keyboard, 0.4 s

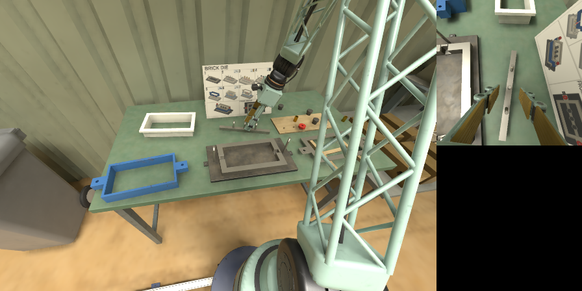R 168 582 696, -32 95 4, 13 0 99, 60. Base. Head -11 48. Camera 648, 0 74 67, 100 0 0

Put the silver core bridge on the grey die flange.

> a10 f30 w1
